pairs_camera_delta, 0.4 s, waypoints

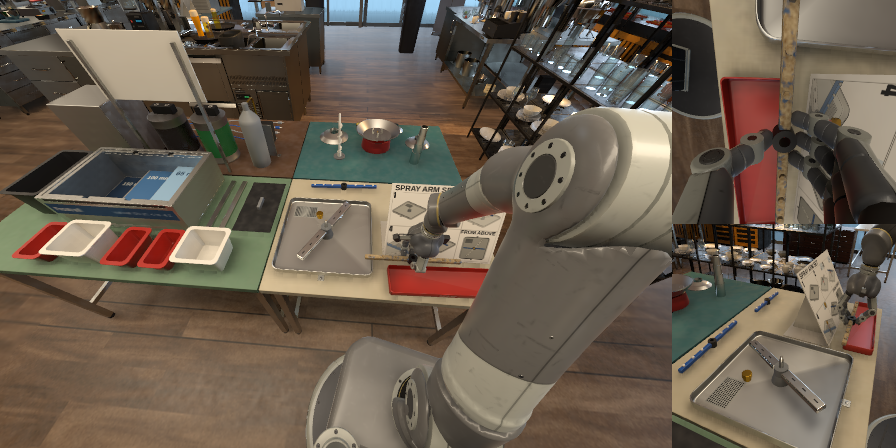R 275 120 794, 0 56 83, 7 -83 56, 26, tips 0 -26 176, 30 17 177, 0 24 179, -30 17 177. Base. Camera 789, 0 -63 -78

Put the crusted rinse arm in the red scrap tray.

position x=+88 y=+40 z=-7 rotation rx=-0.1 ry=+0.2 rz=+0.2 grip=-14 thumb thumb_x=+0 thumb_y=+14 thumb_z=-5 index index_x=+0 index_y=-5 index_z=-1 middle middle_x=+0 middle_y=-12 middle_z=-3 ring ring_x=+0 ring_y=-4 ring_z=-1
